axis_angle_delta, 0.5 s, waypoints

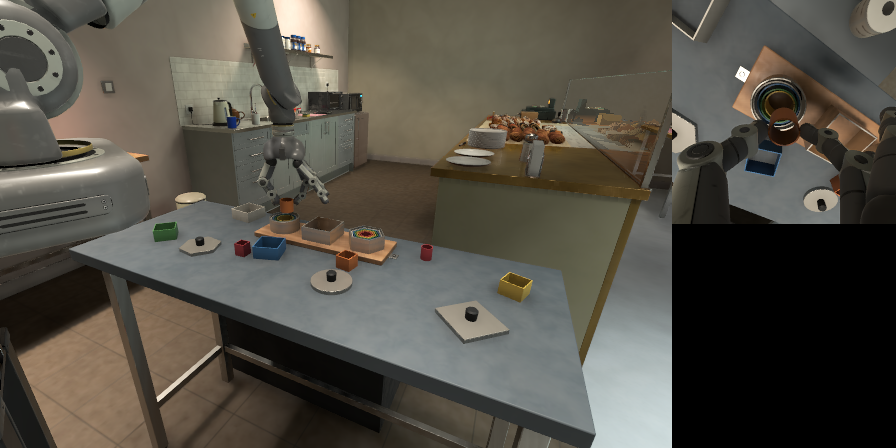R 574 272 967, 0 0 -100, 81 -59 0, 35, tips 0 -30 176, 30 113 166, 0 28 178, -30 110 168. Base. Camera 77 -549 1271, 59 71 -38, 77 -64 0

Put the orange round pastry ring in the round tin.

position: 0.3 1.3 -1.2; rotation: 0.25 -0.52 0.82 0.6; gripper: 2.1; thumb: 0.0 0.2 -0.1; index: 0.0 0.0 0.0; middle: 0.0 -0.4 -0.1; ring: 0.0 0.0 0.0
base: 0.0 0.0 0.0
